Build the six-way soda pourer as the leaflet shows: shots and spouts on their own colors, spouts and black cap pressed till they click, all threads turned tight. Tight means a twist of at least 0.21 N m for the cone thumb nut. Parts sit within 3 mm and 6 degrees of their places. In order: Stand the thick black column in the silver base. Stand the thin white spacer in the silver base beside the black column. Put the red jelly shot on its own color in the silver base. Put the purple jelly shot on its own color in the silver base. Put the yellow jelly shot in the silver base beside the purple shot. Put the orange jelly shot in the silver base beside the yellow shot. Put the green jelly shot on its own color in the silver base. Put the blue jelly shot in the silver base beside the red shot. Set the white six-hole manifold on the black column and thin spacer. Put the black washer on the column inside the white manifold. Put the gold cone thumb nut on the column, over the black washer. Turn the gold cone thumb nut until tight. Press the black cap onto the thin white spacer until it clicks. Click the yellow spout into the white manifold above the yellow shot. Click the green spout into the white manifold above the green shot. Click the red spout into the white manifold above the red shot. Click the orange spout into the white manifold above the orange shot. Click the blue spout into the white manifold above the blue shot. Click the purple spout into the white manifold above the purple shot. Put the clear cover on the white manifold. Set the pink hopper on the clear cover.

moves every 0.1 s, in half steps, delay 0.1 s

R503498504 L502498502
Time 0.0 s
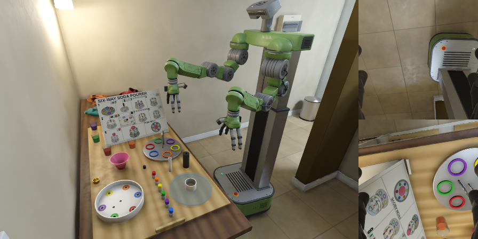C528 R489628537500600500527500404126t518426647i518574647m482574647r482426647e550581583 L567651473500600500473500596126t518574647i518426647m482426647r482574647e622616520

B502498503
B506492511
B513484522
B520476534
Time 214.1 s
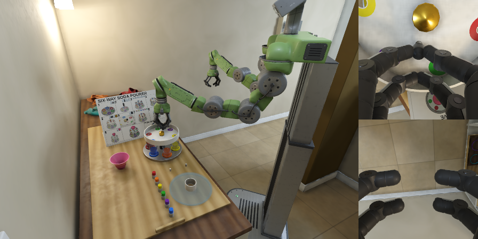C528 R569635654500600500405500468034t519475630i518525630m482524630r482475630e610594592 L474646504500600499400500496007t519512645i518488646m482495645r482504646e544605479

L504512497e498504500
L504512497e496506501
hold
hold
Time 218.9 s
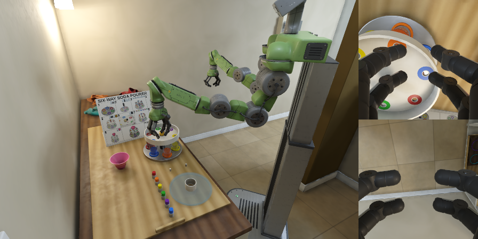C528 R569635654500600500405500468034t519475630i518525630m482524630r482475630e610594592 L473637465500600499424500435027t519522647i518478647m482478647r482521646e547596461

L499542401500452502500
L499550405498454500500
L499552407498456500500
L500554409500458502500
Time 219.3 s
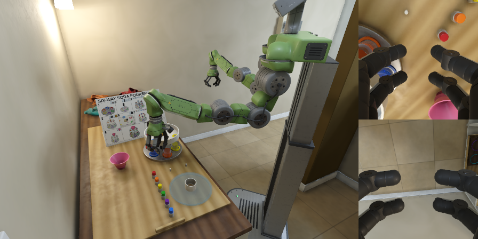C528 R569635654500600500405500468034t519475630i518525630m482524630r482475630e610594592 L472647441500600500456500410027t519522647i518478647m482478647r482522646e547602450

L500554411500456502500
L500554413498456500500
L499550417498460502500
L499540431498468502500
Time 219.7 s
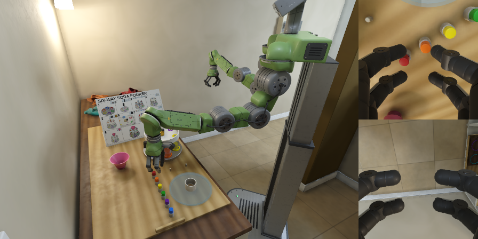C528 R569635654500600500405500468034t519475630i518525630m482524630r482475630e610594592 L472658424501600500484500401027t519522647i518478647m482478647r482522646e546605444

L500528449500476502500
L500514476
L501504494498496500500
L502498502
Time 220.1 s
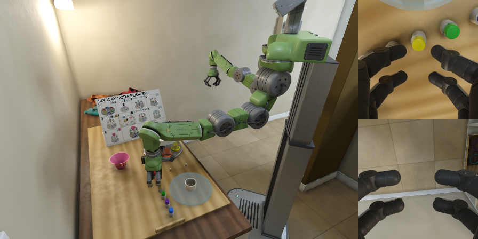C528 R569635654500600500405500468034t519475630i518525630m482524630r482475630e610594592 L471665412500600501502501400027t519522647i518478647m482478647r482522646e544606438

hold
hold
hold
hold
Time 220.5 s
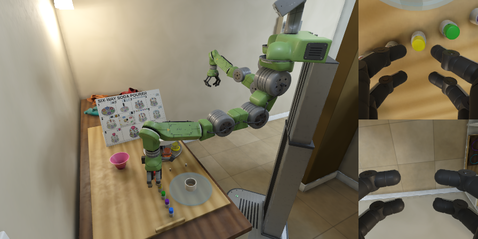C528 R569635654500600500405500468034t519475630i518525630m482524630r482475630e610594592 L471665413500600500502500400027t519522647i518478647m482478647r482522646e544606438

L500500502
Le500488502
hold
hold
hold
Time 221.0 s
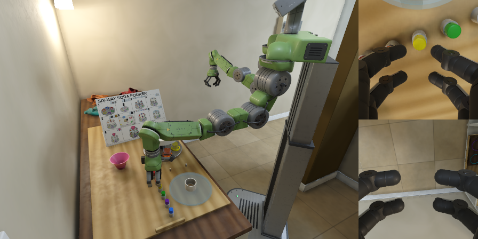C528 R569635654500600500405500468034t519475630i518525630m482524630r482475630e610594592 L471665413500600500502500400027t519522647i518478647m482478647r482522646e544605439

L504520497
L506538497t500497500i500503500m500503500r500498500
L504528499t500495500i500505500m500506500r500496500
L502508500i500505500r500496500
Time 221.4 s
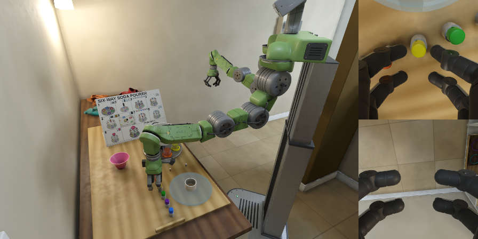C528 R569635654500600500405500468034t519475630i518525630m482524630r482475630e610594592 L472670413500600500502500400024t519520647i518480647m482480647r482521646e544607438

Lt500495500i500505500m500506500r500496500
Lt500495500i500505500m500506500r500496500
Lt500495500i500505500m500506500r500496500
Lt499500500i500500499m500506500r500496501
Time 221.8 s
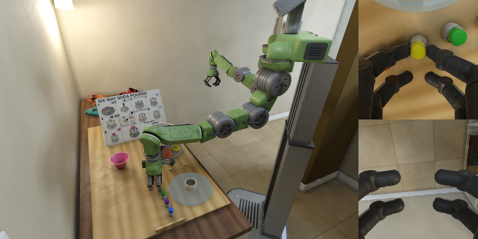C528 R569635654500600500405500468034t519475630i518525630m482524630r482475630e610594592 L471670413500600500502500400015t519515647i518484647m482487647r482516646e544608438

Li500500499m500506499r500496500
Lt500501499m500506499r500495500
Lm500505500r500494500
Lr500495500
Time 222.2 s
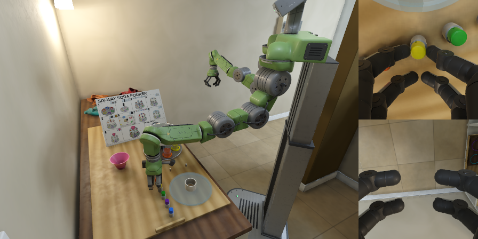C528 R569635654500600500405500468034t519475630i518525630m482524630r482475630e610594592 L471670412500600500502500400016t518516647i518484647m482494646r482510647e544608439

Lr500495500
Lt500493498i500510497m500509496r500490496
Lt500481491i500527487m500527483r500474484
Lt500471483i500540474m500540469r500461470
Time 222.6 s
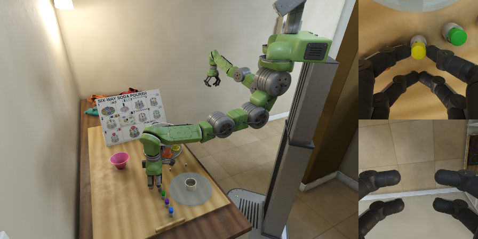C528 R569635654500600500405500468034t519475630i518525630m482524630r482475630e610594592 L471670413500600500502500400012t519514646i518486646m482496646r482507646e544608439

Lt500469481i500543470m500542465r500459466
Lt500470482i500542471m500541466r500460468
hold
Lt500471483
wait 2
L502470502
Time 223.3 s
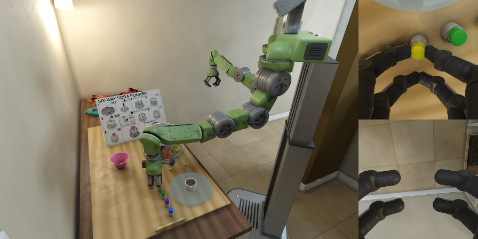C528 R569635654500600500405500468034t519475630i518525630m482524630r482475630e610594592 L471670413500600500502500400010t519513645i518486646m482497646r482506645e544608439

L503440504
L507424519500502502500
L512422541500504500500
L517432568502504498500
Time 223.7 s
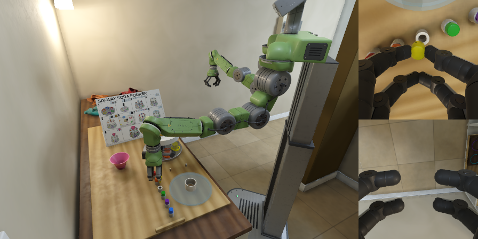C528 R569635654500600500405500468034t519475630i518525630m482524630r482475630e610594592 L472658415499600499501499400010t519513645i518486646m482497646r482506645e545604439

L520446588502504498500
L522454598500506500500
L524456599500506500500
L524456601502506498500
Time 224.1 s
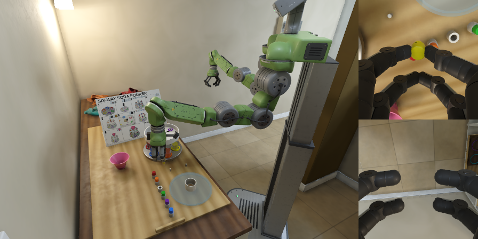C528 R569635654500600500405500468034t519475630i518525630m482524630r482475630e610594592 L476645437499600499497499400010t519513645i518486646m482497646r482506645e552599450

L524458599502506498500
L522458600502506498500e512486539
L522458602502508498500e506492538
L522462602502508498500e506492538
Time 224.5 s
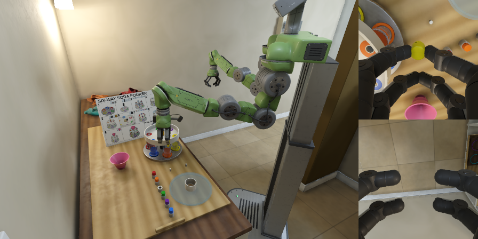C528 R569635654500600500405500468034t519475630i518525630m482524630r482475630e610594592 L480637456499600499493499400010t519513645i518486646m482497646r482506645e555596457

L522468604502506500500e504490540
L524480603502506500500e506494540
L524490599502506498500e504496538
L519516580502506498500
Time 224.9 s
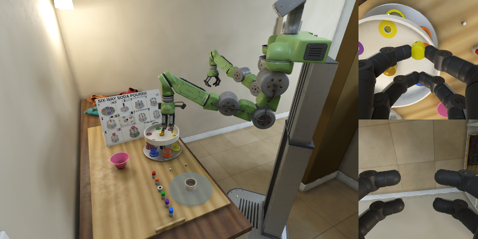C528 R569635654500600500405500468034t519475630i518525630m482524630r482475630e610594592 L485631478499600499488499401010t519513645i518486646m482497646r482506645e557594465

L513540555
L509552529502502500500
L506550509
L502532500
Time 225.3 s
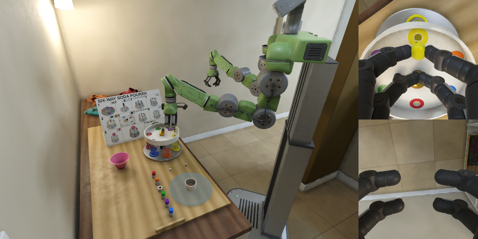C528 R569635655500600500405500468034t519475630i518525630m482524630r482475630e610594592 L487640489500600499485499401010t519513645i518486646m482497646r482506645e558599470

hold
hold
hold
hold
hold
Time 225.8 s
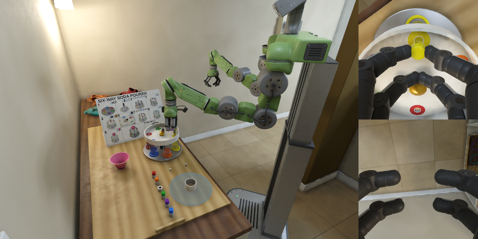C528 R569635654500600500405500468034t519475630i518525630m482524630r482475630e610594592 L487643489500600500485500401010t519513645i518486646m482497646r482506645e559602470

L501498496
hold
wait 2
L504502497500500502500
L506504497503500504500
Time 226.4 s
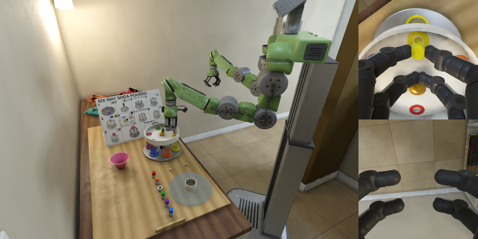C528 R569635654500600500405500468034t519475630i518525630m482524630r482475630e610594592 L487642489500600500485500401010t519513645i518486646m482497646r482506645e559602470

L506508497
L502510498
L502514498
L502512498
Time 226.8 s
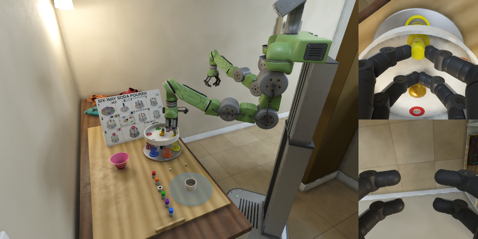C528 R569635654500600500405500468034t519475630i518525630m482524630r482475630e610594592 L488644489498600501485501401010t519513645i518486646m482497646r482506645e560604469

L502508498
hold
hold
hold
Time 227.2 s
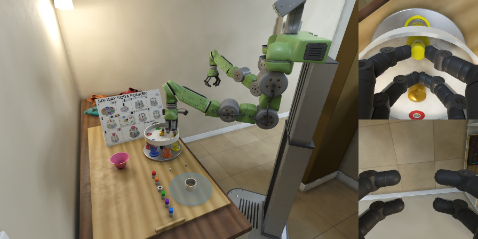C528 R569635654500600500405500468034t519475630i518525630m482524630r482475630e610594592 L488646489498600501485501401010t519513645i518486646m482497646r482506645e560605469

L502512498t500466477i500548461m500546456r500454458
L502526498t500464476i500550458m500547453r500453456
L502532498r500453455
L502530498m500547453
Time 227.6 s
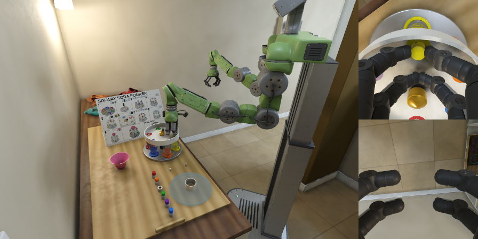C528 R569635654500600500405500468034t519475630i518525630m482524630r482475630e610594592 L487649489498600501485501401010t519512645i518486645m482497645r482506645e561607469

L504538497500500500500
L502546498t500464475i500549460
L502546502
L505542505
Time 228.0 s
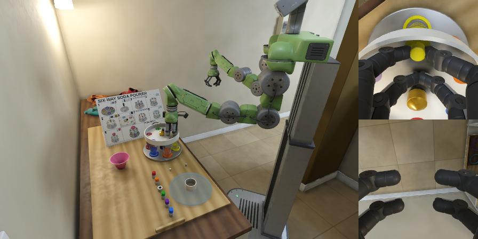C528 R570635654500600500405500468034t519475630i518525630m482524630r482475630e610594592 L487650489497600501485501401009t519512644i518486644m482497645r482506645e560608469

L505530505
L505516503
L505502503
L505492503
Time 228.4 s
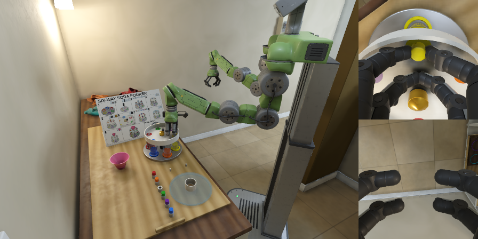C528 R569635654500600500405500468034t519475630i518525630m482524630r482475630e610594592 L487650489499600501485500401010t519513644i518487644m482497645r482506645e560607469

L504490501
L504492499
hold
hold
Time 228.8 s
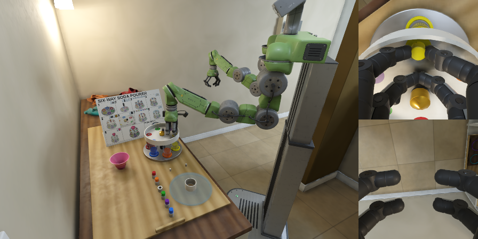C528 R569635654500600500405500468034t519475630i518525630m482524630r482475630e610594592 L488650490498600501485501401010t519513644i518487644m482497645r482506645e561607469

L504498497
hold
hold
hold
hold
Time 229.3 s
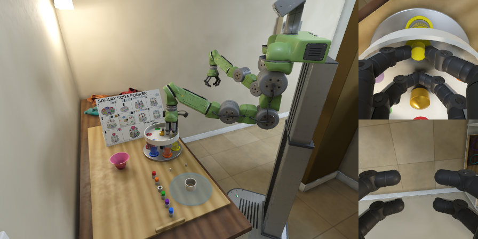C528 R569635654500600500405500468034t519475630i518525630m482524630r482475630e610594592 L488650490498600501485501401010t519513644i518487644m482497645r482506645e561607469

hold
Lm500546453r500454455
Lm500545453r500455455
Lt499465477i500548462m500544456r500456458
Lt500482491i500527486m500524483r500476484
Lt501500500i500501500m500497500r500503500
Lt500501500i500499500m500495500r500505500
Lt500501500i500499500m500495501r500505501
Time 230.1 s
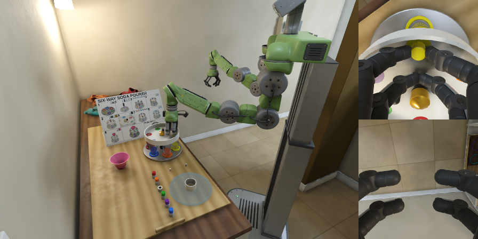C528 R569635654500600500405500468034t519475630i518525630m482524630r482475630e610594592 L488649490498600501485501401012t519514645i518486645m482496645r482507645e561607469

L502500498t500501499i500499499m500495500r500504500
Lt500502499i500498499r500504500
Lt500502499m500498500r500502500
hold
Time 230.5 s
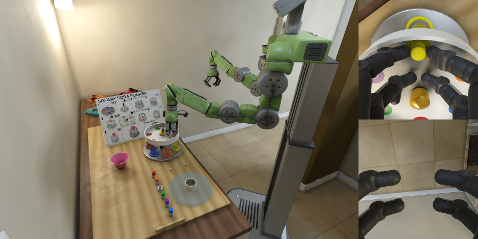C528 R569635654500600500405500468034t519475630i518525630m482524630r482475630e610594592 L488650490498600501485501401017t519516644i518483645m482490645r482512645e561607469

L502482498t500501501i500499501m500496501r500504501
L502454498t500501502m500491501r500506501
L501434494i500500502r500506501
L501432484t500502501i500498501m500493500r500505500
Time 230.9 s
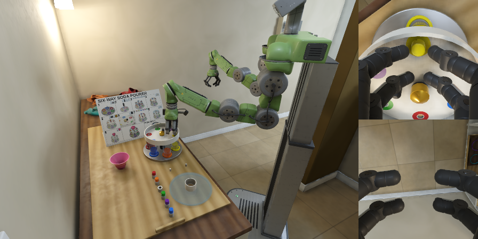C528 R569635654500600500405500468034t519475630i518525630m482524630r482475630e610594592 L488643490498600501485501401021t519518645i518481645m482484646r482517646e560602469

L498450462t500503501i500497501m500495501r500504501
L494476436r500503500
L491500414500498498500m500499500r500501500
L487512403
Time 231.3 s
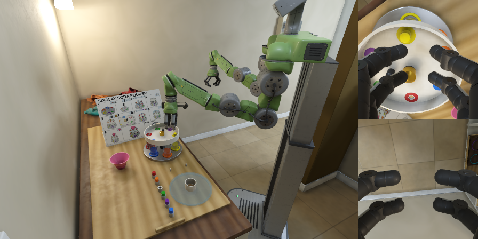C528 R569635655500600500405500468034t519475630i518525630m482524630r482475630e610594592 L487635482498600501485501401025t519521646i518479646m482479647r482521647e560597467

L486518399
L488520399
L490526400498498500500
L491534402
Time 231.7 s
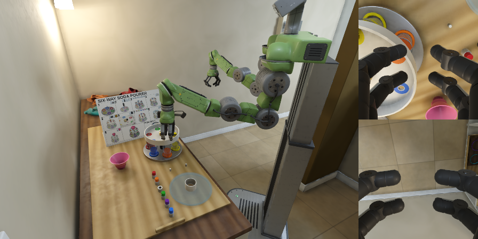C528 R569635654500600500405500468034t519475630i518525630m482524630r482475630e610594592 L484638461499600501486501401026t519521647i518479647m482479646r482521646e558600459

L489538407e485518468
L490542409e488512465
L489542407498498500500
L489544407
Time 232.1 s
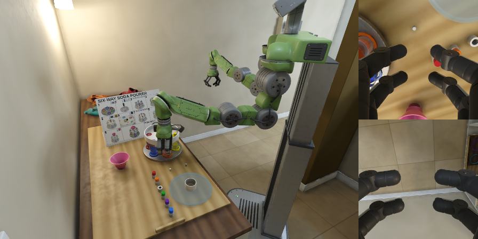C528 R569635654500600500405500468034t519475630i518525630m482524630r482475630e610594592 L481646441499600501487501401026t519521647i518479647m482479646r482521646e555603451

L487542407
L490542409
L490540410
L490540410498498500500
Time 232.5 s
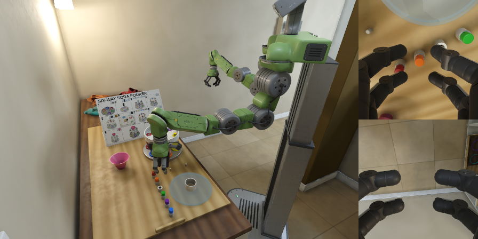C528 R569635654500600500405500468034t519475630i518525630m482524630r482475630e610594592 L478656420500600501488501401026t519521647i518479647m482479646r482521646e551607443

L492534424
L493526442
L497516466
L500506488
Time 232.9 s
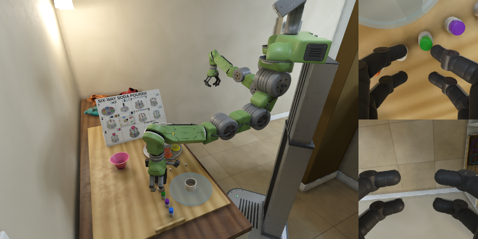C528 R569635654500600500405500468034t519475630i518525630m482524630r482475630e610594592 L476664403501600501489501401026t519521647i518479647m482479646r482521646e546608434

hold
hold
hold
hold
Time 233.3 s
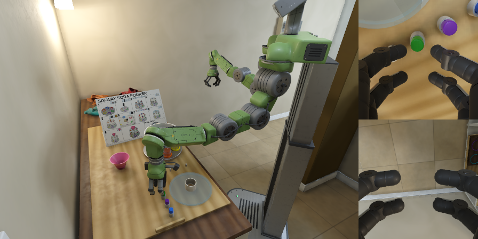C528 R569635654500600500405500468034t519475630i518525630m482524630r482475630e610594592 L476665402500600500489500401026t519521647i518479647m482479646r482521646e546608434

L502498502
hold
L502498502
L502498502
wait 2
L502512500
L504532499t499499500i500501500
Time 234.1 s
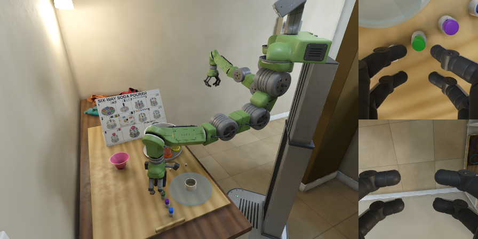C528 R569635654500600500405500468034t519475630i518525630m482524630r482475630e610594592 L476665403500600500489500401026t519521647i518479647m482479646r482521646e546609434

L504532499t499495500i500505500m500504500r500496500
L504516499
Lt500495500i500505500m500504500r500496500
Lt500495500i500505500m500504500r500496500
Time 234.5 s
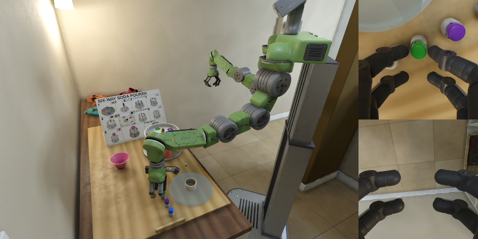C528 R569635654500600500405500468034t519475630i518525630m482524630r482475630e610594592 L476670403500600500489500401018t518517647i518483647m482482646r482518646e547611434

Lt500495500i500505500m500504500r500496500
Lt500501500i500500499m500504500r500496500
Lt500501499i500500499m500504500r500496500
Lm500504500r500496500
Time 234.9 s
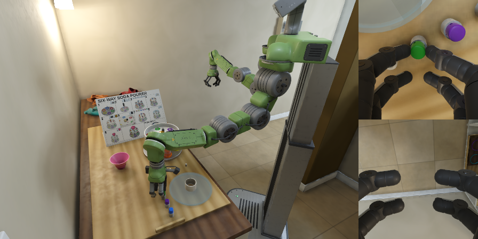C528 R569635654500600500405500468034t519475630i518525630m482524630r482475630e610594592 L476670403500600500489500401015t518515647i518484647m482486646r482514646e547611434

Lm500504500r500495500
Lm500505500r500495500
Lm500505500r500495500
Lm500505500r500495500
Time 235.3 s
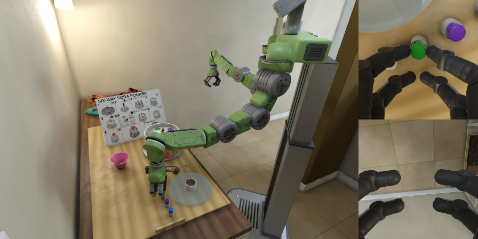C528 R569635654500600500405500468034t519475630i518525630m482524630r482475630e610594592 L476670403500600500489500401017t518516646i518483647m482491646r482509647e547611434

Lt500494498i500510497m500508496r500491496
Lt500481492i500527487m500525485r500475485
Lt500471484i500540475m500537471r500463471
Lt500469481i500541471m500539468r500461468
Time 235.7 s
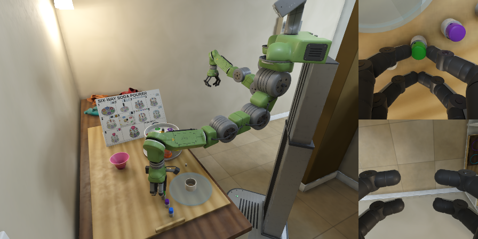C528 R569635654500600500405500468034t519475630i518525630m482524630r482475630e610594592 L476670403500600500489500401013t518515646i518486646m482495646r482505646e547611434

Li500542471m500539469r500461469
hold
hold
L502470502t500473485i500540475m500537473r500463473
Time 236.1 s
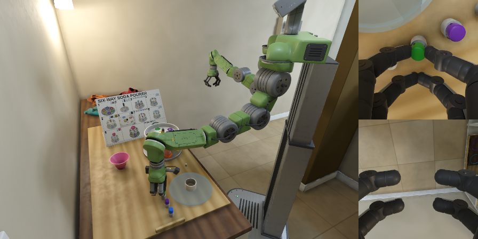C528 R569635654500600500405500468034t519475630i518525630m482524630r482475630e610594592 L476670403500600500489500401011t518513645i518486646m482495645r482504645e547611434

L501442504t500479490i500532482m500530481r500470481e498480500
L499426518500506500500t500485494i500524489m500522488r500478488e493478507
L498426537500512500500t500482492i500528486m500525485r500475485
L496438565500518500500t500478489i500531483m500529481r500471481
